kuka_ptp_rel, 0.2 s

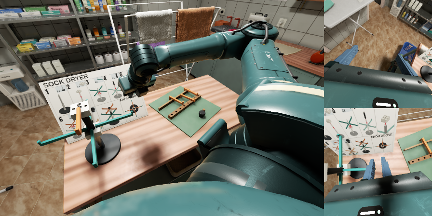R joints 106 65 -105 129 -118 76 77, 464 -260 241, 56 -8 -83, -15 -99 0, 19. L joints 59 121 -54 138 -108 43 47, 375 445 327, 76 14 -63, 18 -98 0, 110. Torso joints 472. Base. Head -43 44. Camera 89 -57 555, 53 -50 -69, -69 -73 0

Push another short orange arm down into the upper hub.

R: PTP_REL {A1 -1.96, A2 6.48, A3 -0.69, A4 -3.96, A5 1.86, A6 -5.11, A7 -11.39}
L: PTP_REL {A1 -0.01, A2 -0.01, A3 -0.04, A4 -0.05, A5 0.00, A6 -0.04, A7 -0.03}
